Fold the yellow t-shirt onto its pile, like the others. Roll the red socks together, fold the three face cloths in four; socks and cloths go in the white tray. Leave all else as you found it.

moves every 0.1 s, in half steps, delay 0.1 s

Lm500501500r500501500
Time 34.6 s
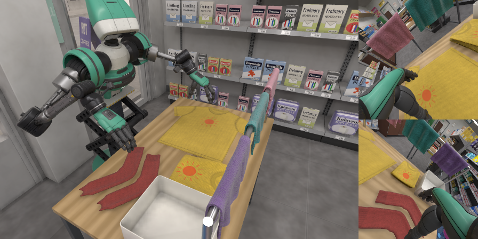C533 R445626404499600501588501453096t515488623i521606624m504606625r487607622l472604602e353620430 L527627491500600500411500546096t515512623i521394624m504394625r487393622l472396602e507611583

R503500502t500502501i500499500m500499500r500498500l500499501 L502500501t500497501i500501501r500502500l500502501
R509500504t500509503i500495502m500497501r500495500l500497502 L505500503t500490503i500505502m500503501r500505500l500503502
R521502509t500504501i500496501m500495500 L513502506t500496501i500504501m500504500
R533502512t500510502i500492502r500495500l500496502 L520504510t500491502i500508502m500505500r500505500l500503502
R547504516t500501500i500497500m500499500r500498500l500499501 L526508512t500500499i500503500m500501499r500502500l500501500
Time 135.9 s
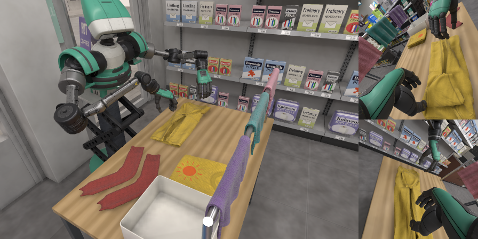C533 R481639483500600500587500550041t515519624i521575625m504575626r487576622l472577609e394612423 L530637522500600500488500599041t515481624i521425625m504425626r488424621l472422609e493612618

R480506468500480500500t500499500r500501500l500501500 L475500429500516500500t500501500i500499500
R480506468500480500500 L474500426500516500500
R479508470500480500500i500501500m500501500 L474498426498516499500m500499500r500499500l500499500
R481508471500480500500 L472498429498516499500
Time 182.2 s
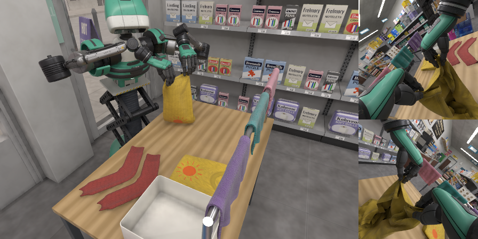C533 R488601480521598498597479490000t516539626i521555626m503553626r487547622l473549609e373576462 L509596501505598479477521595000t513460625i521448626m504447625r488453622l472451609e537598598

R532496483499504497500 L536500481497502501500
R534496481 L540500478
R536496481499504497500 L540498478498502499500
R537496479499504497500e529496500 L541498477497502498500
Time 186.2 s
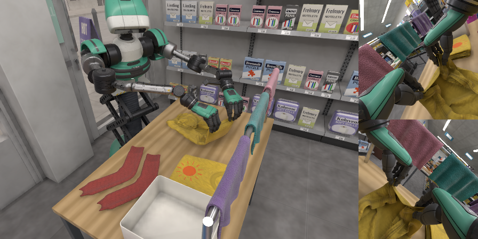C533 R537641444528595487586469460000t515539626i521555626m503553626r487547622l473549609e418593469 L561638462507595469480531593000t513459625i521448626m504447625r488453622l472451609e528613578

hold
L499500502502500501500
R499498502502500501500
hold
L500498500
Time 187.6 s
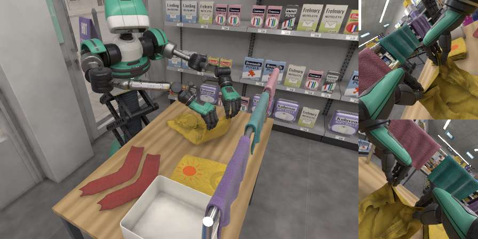C533 R534637445526596487586471459000t515539626i521555626m503553626r487547622l473549609e415591468 L557634464505595471482530594000t513459625i521448626m504447625r488453622l472451609e529611580

R474472512501500503500e474480488 L471474512503506499500
R471476512e474480488 L468476513
R471480512502500501500 L470482514502504501500
R471486512502502501500 L471486515
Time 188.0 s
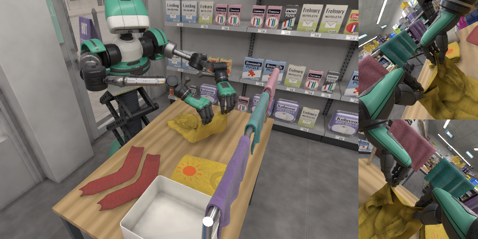C533 R529632447525596487587472459000t515539626i521555626m503553626r487547622l473549609e410587465 L551630466505596472485529595000t513459625i521448626m504447625r488453622l472451609e530610583

R472492513 L470492517502502501500
R475496517 L471496519502502501500
R474500519 L471498522
R473500523502498501500 L469500525500502500500
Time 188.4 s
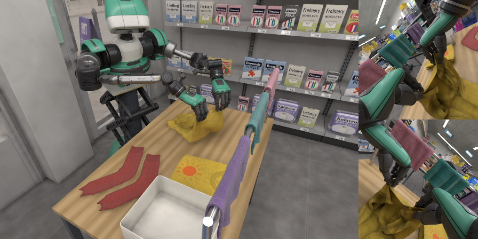C533 R523630450525596488586472458000t515539626i521555626m503553626r487547622l473549609e404587463 L546628469504596473486528595000t513459625i521448626m504447625r488453622l472451609e531611586

R473500528 L469500530500502500500
R472498532 L469498533
R471500534500498500500e477494495 L470498535
R471500534 L472498536e508498539
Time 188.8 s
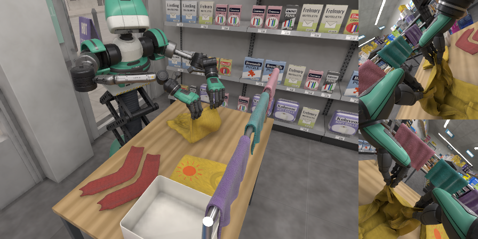C533 R518630455525596488587473458000t515539626i521555626m503553626r487547622l473549609e399587462 L539628475504596472487528595000t513459625i521448626m504447625r488453622l472451609e533613592

R473500535 L471498538500502500500
R473500535 L471500538
R474500533 L472500536
R475500531499498502500 L476498534
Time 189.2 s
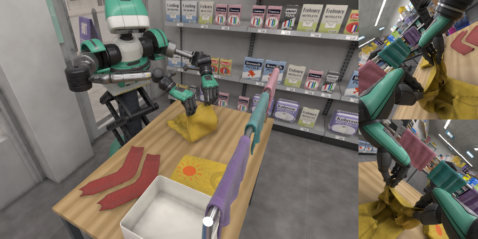C533 R512630462525596488587472459000t515539626i521555626m503553626r487547622l473549609e394586461 L534628482504596472488528595000t513459625i521448626m504447625r488453622l472451609e534613600

R475500531 L474500533
R476502530 L475502531
R478506531 L476506530
R478512531e487500499 L478510531
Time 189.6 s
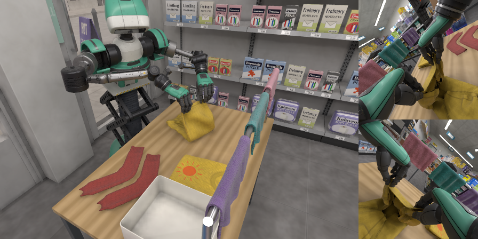C533 R507630469525596488587472460000t515539626i521555626m503553626r487547622l473549609e391587461 L528628489504596472488528595000t513459625i521448626m504447625r488453622l472451609e534613606

R478516531 L478514531
R478518531 L477518533
R478524531 L476522530
R479524529 L479524529
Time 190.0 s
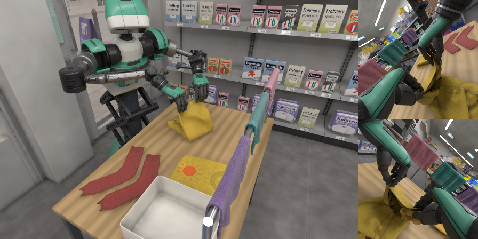C533 R503633475525596488587473460000t515539626i521555626m503553626r487547622l473549609e388588461 L524631495504596472488528595000t513459625i521448626m504447625r488453622l472451609e534614613

R480526527 L480526527
R480526527 L480526527
R481528526 L481526526
R482528524 L482524524
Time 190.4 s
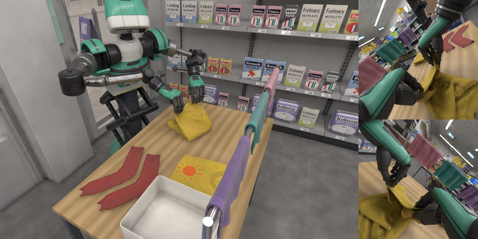C533 R499638481525596488587473460000t515539626i521555626m503553626r487547622l473549609e387591460 L520636501504596472488528595000t513459625i521448626m504447625r488453622l472451609e533614619

R483526522e497508501 L483526522
R483528522e497508501 L485528524
R483530522e499512502 L485530524
R483536522 L483534522
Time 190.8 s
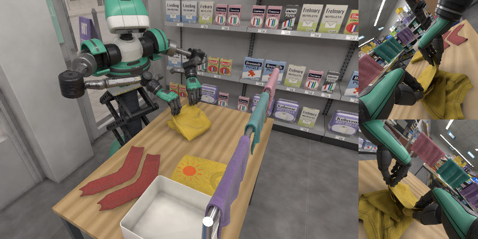C533 R495644485525596488587472460000t515539626i521555626m503553626r487547622l473549609e386593461 L516642506504596473488528595000t513459625i521448626m504447625r488453622l472451609e532615624

R484536521 L483536522
R485536519 L484536521
R486534517 L485534519
R489532517 L487530516
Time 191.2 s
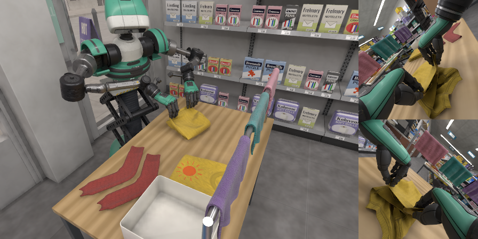C533 R492651490525596488587473460000t515539626i521555626m503553626r487547622l473549609e385597461 L513649510504596473488528595000t513459625i521448626m503447625r488453622l472451609e530615629

R491526513 L490524512
R493516510 L493516510
R495510504 L497510505
hold
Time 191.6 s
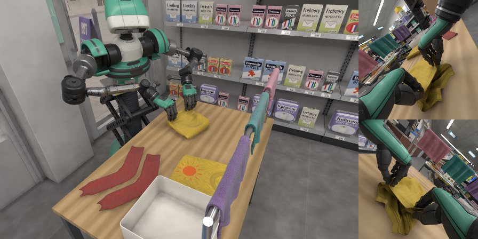C533 R490657492525596488587473460000t515539626i521555626m503553626r487547622l473549609e385601461 L511654513504596473488528595000t513459625i521448626m503447625r488453622l472451609e529616632

hold
hold
hold
R499498502 L499500502
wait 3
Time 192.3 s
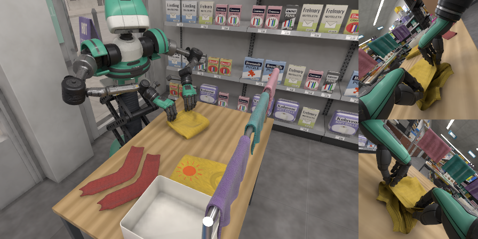C533 R490657493525596488587473460000t515539626i521555626m503553626r487547622l473549609e385601462 L511655513504596473488528595000t513459625i521448626m503447625r488453622l472451609e529616632

R500500500
R500504500 L500504500
R500508500 L500508500
R500508500t501514495i500492497m501497498r500502500l499502500 Lt503488495i499507497m501502498r500498500l500498500
Rt500504497i500498498m501501499r500507500l499507500 L500502500t502497498i500499499m501499499r500493500l500494500
Rt500498499i500502499m501503500r500510500l500509500 Lt502503499i500493500m500496500r500494499l500492500
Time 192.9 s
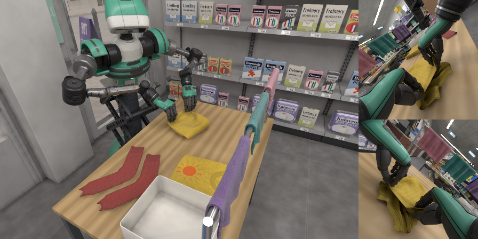C533 R490658493525596488587473460000t515539626i521555626m503554626r487547622l473550609e385602462 L511656513504596473488527595000t513459625i521448626m504447625r488452622l472451609e528617632

Rt499497499i499503499m500503500r500509500l500507500 Lt502505500i500495499r500493500
Rm500503500l500505500 Li499496499m500497500r500494500l500494500
Rt500497500i500502500r500503500l500504500 Lt500504500m500498500r500495501l500495500
Rt500497500i500503500m500503500r500503500l500504500 Lt500503500i500497500m500497500r500495500l500495500
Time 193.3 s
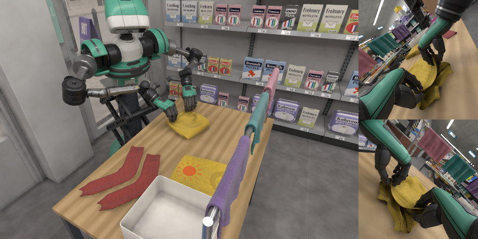C533 R490659493525596488587473460005t515537624i521557625m504557626r487558622l472558609e385602462 L511656513504596473488528595006t515463624i521442625m504443625r488444621l473442609e528617632

hold
Rl500502500
Rt500498500i500502500m500502500r500503500l500503500 Lt500503500i500497500m500497500r500497500l500497500
Rt500496500i500503500m500503500r500504500l500504500 Lt500504500m500497500r500497500l500497500
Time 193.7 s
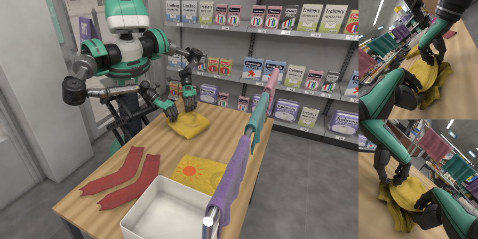C533 R490658493525596488587473460011t515534624i521560625m504560626r487560622l472563609e385602462 L511656513504596473488528595011t515466624i521439625m504440625r488439621l472437609e528617632

Rt500497500m500503500r500503500 Lm500497500l500497500
hold
Rt500498500i500503500m500503500r500502500l500502500 Lt500503500i500497500m500497500r500497500l500497500
Rt500497500i500504500m500503500r500503500l500503500 Lt500503500m500497500r500496500l500497500
Rm500503500 Lr500497500
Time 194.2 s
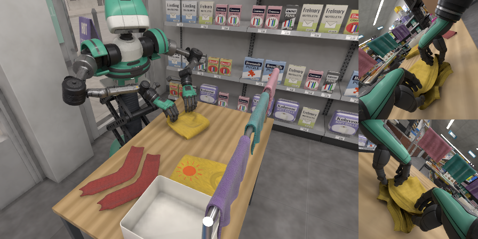C533 R490658493525596488587473460018t515530624i521563625m504564625r487564622l472566609e385602462 L511656513504596473488528595019t515470624i521437625m504436625r488436621l472434609e528617632

hold
Rt500497500i500502500m500502500r500502500l500502500 Lt500503500i500497500m500497500r500497500l500497500
Rt501496500i500503500m500503500r500503500l500503500 Lt500503500i500496500m500497500l500497500
hold
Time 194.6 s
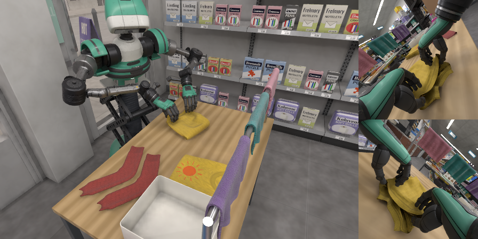C533 R490658493525596488587473460025t514527624i521567625m504567626r487567622l472570609e385602462 L511656513504596473488528595026t515474624i521433625m504433625r488432621l472430609e528617632

hold
Rt500498500i500502500m500502500r500502500l501502500 Lt500502500i500498500m500498500r500498500l500498500
R499494502e502490497 L499494502
R496486502t500498500i500502500m500503500r500503500l500503500 L498486503t500503500i500498500m500497500r500497500l500497500e506488502
R495474504501500503500t500498500i500502500 L498476506502500501500
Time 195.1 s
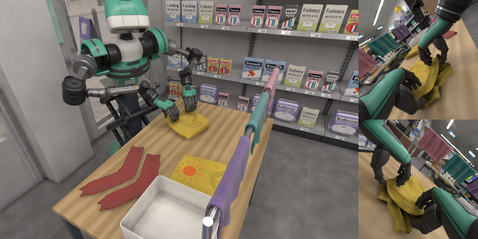C533 R490658493525596488587473460032t515523624i521570625m504570626r487571622l473573609e385601462 L511656513504596473488528595031t515476624i521429625m504430625r488429621l472428609e528617632

R493466503t500497500i500502500m500503500r500503500l500503500 L498468506t500503500i500497500m500497500r500497500l500497500
R493460503502500504500i500502500 L497464508504500500500
R492458505502500504500t500497500i500502500m500502500r500502500l500502500 L496460509504500500500t500503500i500497500m500497500r500498500l500497500
R493458503502500504500i500503500m500502500r500502500l500502500 L499460509506500502500t500503500r500498500
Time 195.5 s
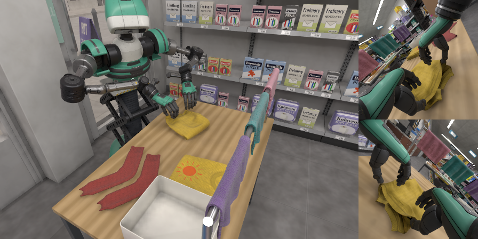C533 R488652493523597489588474460037t515521624i521573625m504573626r487574622l473576609e385598461 L511650514503597474488526596037t515479624i521427625m504427625r488426622l472424609e530613632

R492462505502500504500t500497500m500502500r500502500l500502500 L497462508506500502500t500503500i500498500m500498500r500498500l500497500
R495470504503500507500i500503500m500503500r500503500l500503500 L497468505506500502500t500503500i500498500m500498500r500498500
R497480501t500497500 L498476503504500500500r500498500l500498500
R503488495503502507500i500502500m500502500r500502500l500502500 L504484498504500500500
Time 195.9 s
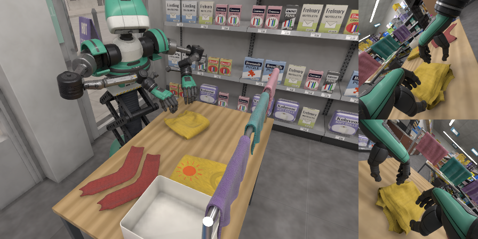C533 R487645494520598491589478459043t515518624i521576625m504576626r487576622l472578609e384594460 L510643516503598478488522597043t515482624i521424625m504424625r487424622l472421609e531610632

R509492489t500498500i500502500m500502499r500502500l500502500 L512488493507496500500i500499500m500499500
R516496482503502507500e514486500 L524492485509492501500
R520498473505504508500t500498500i500502500m500502500r500502500l500502500e514486500 L533494478509490501500r500499500l500499500
R527498462505506508500e516488501 L541494474509488501500
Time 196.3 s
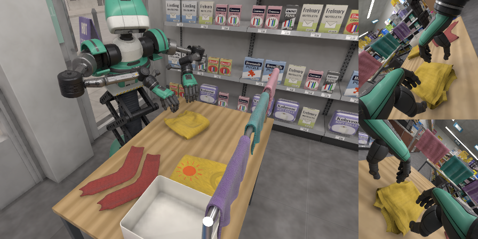C533 R488643492516598492589482458047t515516624i521578625m504578625r487579622l472581609e386592460 L512640515503598483485518597045t514483624i521423625m504423625r487423621l472420609e532611628

R533498457505506508500t500498500i500502500m500502500r500502500l500502500e521492501 L546494470509486501500t501501500i500499500m500499500
R535498453505506508500e525492502 L552494467509484501500
R537498450505506508500t500498500i500502500m500502500r500502500l500502500 L556496465509482501500r500499500
R538496448505508508500 L557494463508482503500t500501500
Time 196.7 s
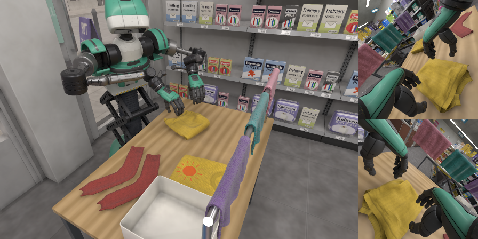C533 R494643484510599495588489454051t515514624i521580625m504580625r487581622l472583609e390590461 L521639510503599489476511596047t515484624i521422625m504422625r487422621l472420610e533613619

R536496447505508508500t500498500i500502500m500502500r500502500l500502500 L557496463508482503500i500499500l500499500
R534498451503508507500 L555496466508482503500
R534498455503506507500t500498500i500502500m500502500r500502500l500501500 L551496469508484503500t500501500m500499500
R529498462503506507500 L545496472506486502500
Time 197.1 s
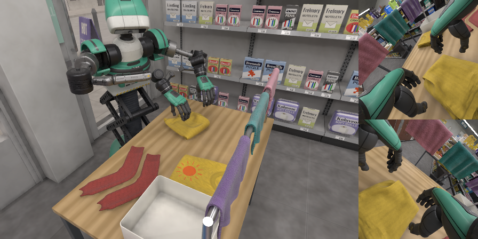C533 R502643474504600498586496449055t515512624i521582625m504582625r487582622l472585609e396589461 L533639502501600496464505593048t515485624i521422625m504422625r487421621l472419610e534614609

R524498466502504504500t500498500i500502500m500502500r500502500l500502500e525492506 L537498476504488500500r500499500l500499500
R516498475501504503500 L527498484503490499500
R511498483 L518496490503494499500
L508500495
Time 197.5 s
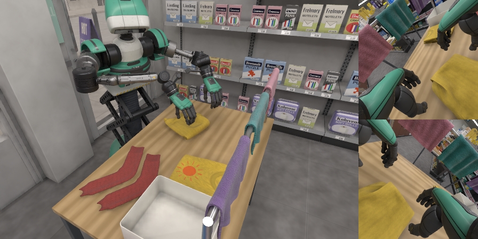C533 R507643466500600500584500446059t514510624i521584625m504584625r487584622l472587609e401588463 L541638498500600499456501590049t515485624i521421625m504421625r487420621l472418610e534613602

L503500499500498500500
hold
hold
hold
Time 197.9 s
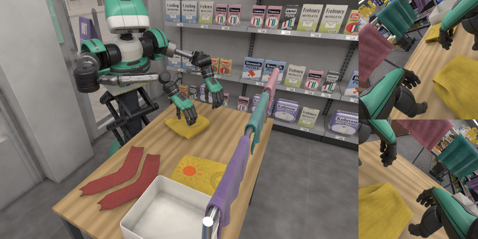C533 R507643466500600500584500446059t514510624i521584625m504585625r487585622l472587609e402588463 L542638497500600500454500589049t515485624i521421625m504421625r487420621l472418610e534613601

R501500498503500499500i500499500m500499500r501499500l501499500 L498500496
Rt501501500m501500500l501498500 L497502493501502503500
R505502496504498500500m500498500r500499500 L493504488500502504500
R506504494507496500500i500498500m500498500r500499500l500498500 L492504483500502507500
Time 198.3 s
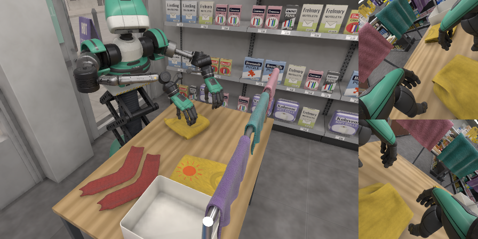C533 R508643466500600501584501446058t515510624i521584625m504584625r488584622l473586609e402588463 L542638496499600500455499589049t515485624i521421625m504421625r487420621l472418610e534613600

R507504493508496498500t500505500i500497500m500499500r500499500 L488508478499502509500
R507504493511496498500t500502500i500498500m500498500r500498500 L487510475501504510500l500501500
R510506492511496498500t500504500i500498500m500499500 L487512472500504512500
R510508492511496498500t500499500i500499500m500498500r500498500l500499500 L486510470500504512500
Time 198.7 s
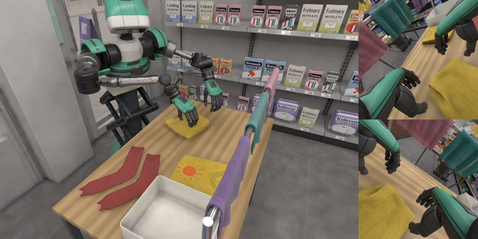C533 R509644464500600508586504448053t515513624i521581625m504582625r488583622l473584609e402590463 L539640492493600501457496590049t515485624i521421625m504421625r487420621l472419610e533614596

R510510492512496500500t500499500 L486512470500504512500
R510510492512496500500t499500500m500498500l500498500 L486514470500504512500
R510512492512496500500t500501500r500499500l500499500 L487516472500502512500e493500474
R508512491510496499500i500499500m500498500r500498500l500499500 L487516472501502510500t500499500r500501500
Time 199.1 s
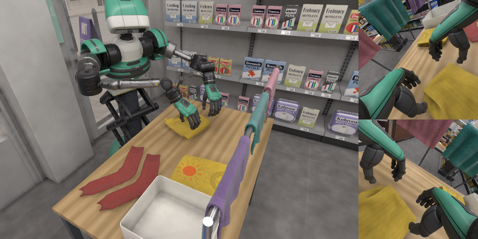C533 R511646463500599516587507452052t515513624i521580625m504580625r488581622l473582609e404592463 L536643485484599501460493591049t515485624i521421625m504421625r487420621l472419610e531615590

R507512493510498499500t500504500i500497500m500499500 L487514475499502509500m500501500
R508512495508498498500t500501500i500498500m500499500l500499500 L489516481500502507500
R505512496506498499500t500504500i500498500m500499500 L493516488
R504514498t500499500i500500501 L495518492500500504500
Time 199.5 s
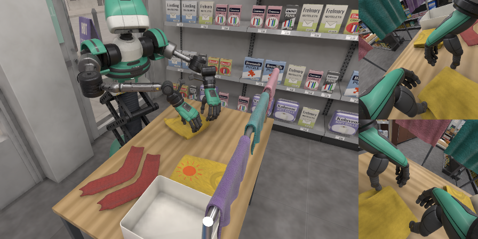C533 R513649462500597522588510454048t515516624i521578625m504579625r488579622l473582609e405594464 L533646481478598502462490592048t515485624i521421625m504422625r487421621l472419610e529616586

R500514500 L498518496
R499518502t500499500 L498518499
R498520499i500500499 L500520500
R500524500i500500499 L500526500
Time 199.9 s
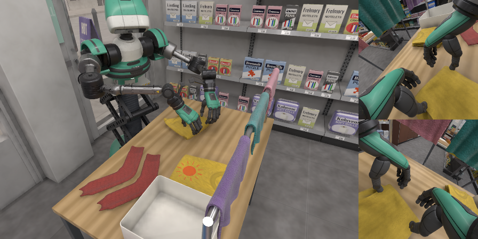C533 R513652462500597523588510454048t515515624i521578626m504578625r488579622l473581609e406596464 L533650480477597501462490592048t515485624i521421625m504422625r487421621l472419610e528617585

R500528500 L500528500
R500528500 L499528502
R500528500 L499526502
R500526500e503506502 L500526500
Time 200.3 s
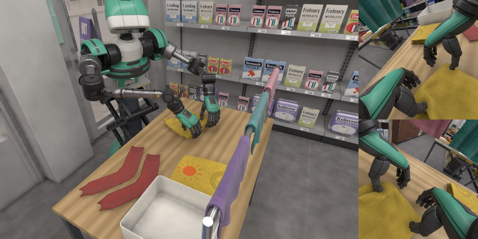C533 R513658462500597523588510454048t515515624i521578625m504578625r488579622l473581609e406598465 L533656480477597501462490592048t515485624i521421625m504422625r487421621l472419610e528619586

R500524500e502504501 L500524500
R500518500 L499520502
R499514502 L499514502
R500508500 L500508500
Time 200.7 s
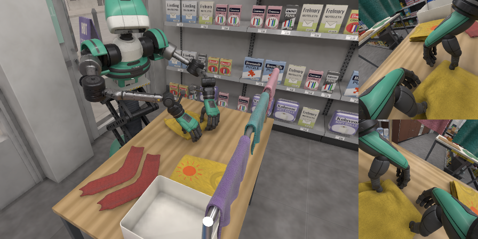C533 R513663462500597523588510454048t515515624i521578625m504578625r488579622l473581609e407600465 L533660480477597501462490592048t515485624i521421625m504422625r487421621l472419610e527621586

R500504500
hold
hold
Lt500500501
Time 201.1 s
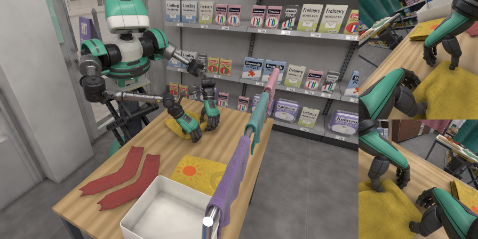C533 R513664462500597523588510454048t515515624i521578625m504578625r488579622l473581609e407600465 L533661480477597501462490592048t515485625i521421625m504422625r487421621l472419610e527622586

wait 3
Lt499500499
R500500500 L500502500
R500504500 L500504500
hold
hold
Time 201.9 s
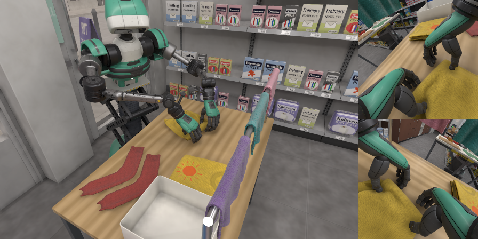C533 R513664462500597523588510454048t515515624i521578625m504578625r488579622l473581609e407601465 L533661480477597501462490592049t515485624i521421625m504422625r487421621l472419610e527622586

L500502500
hold
Lt500499500
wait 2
R500502500 L499502502
R500504500 L499504502
Rt500499500 L500504500
R500502500
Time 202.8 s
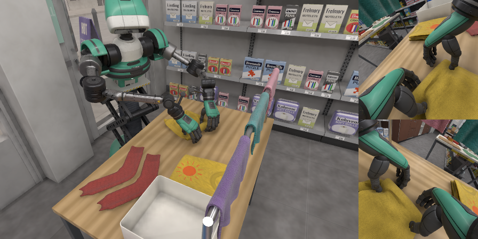C533 R513664462500597523588510454048t515515624i521578625m504578625r488579622l473581609e407601465 L533662480477597501462490592049t515485624i521421625m504422625r487421621l472419610e527622586

hold
Lm501499500
hold
R500502500 Lt500498501
R500504500
R500506500502500501500
Rt500501500
Lm499500500
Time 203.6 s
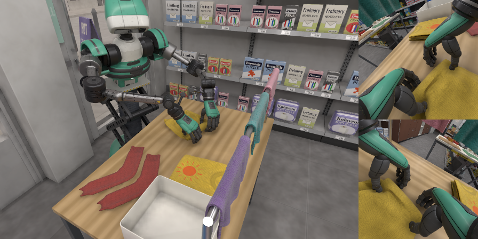C533 R513665462501597523588510454048t515515624i521578625m504578625r488579622l473581609e407601466 L533662480477597501461490592048t515485625i521421625m505421625r487421621l472419610e526622586

hold
Rr499500500
Lt500499499
R497504501
R497502501t500502500i500498500m500499500r500498500l500499500 L500502500t500497499i500502500m500502500r500502500l500501500
R497500501t500503500i500499500m500499500r500494500l500494500 L499502502i500501500m500501500r500505500l500506500
R496500502t500507499i500497500m500498500 L498502503t500492499i500503500m500501500r500505500
R493500503t501511499i500495500m500497500r500495500l500495500 L498502506t500488499i500505500m500502500r500504500
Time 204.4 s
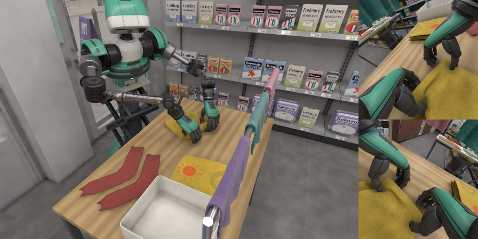C533 R513665462500597523588511454046t515517624i521577625m504578625r487577621l473579609e407601465 L533662480477597501462490592046t515484624i521422625m504423625r487423621l472421610e527622586

R493500503t500508499l500497500 L498502506t500491499i500504500
R496500502t500508499i500495500m500496500r500497500l500497500 L498502506t500490499i500505500m500504500r500503500l500502500
R496500502t500507499i500495500m500496500r500496500l500496500 L497500505t500492499i500505500m500504500r500503500l500503500
R496500502t500507499i500495499m500496500r500496500l500496500 L498500506t500492499m500504500r500504500l500504500
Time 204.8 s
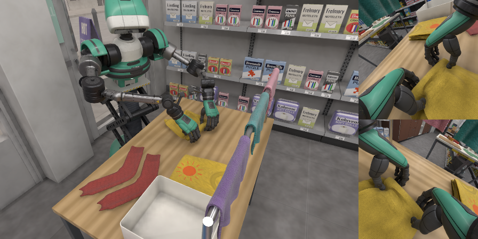C533 R512665462500597523588511454032t515526623i521572625m504574625r487572621l473574609e406601465 L533662481477597501462490592034t516475623i521427625m504425625r487427621l472425610e527622587

R494500501t500506499i500495499m500496499r500496500l500496500 Lt500493498i500505499m500504499r500504500l500504500
R493500503t500505499i500496499m500496499r500496500l500496500 L498502503t500493499i500505499m500504499r500504500l500504500
Ri500496500m500496500 L497502505r500503500
R495500504t500503500r500497500l500497500 L498500506m500502500r500502500l501502500
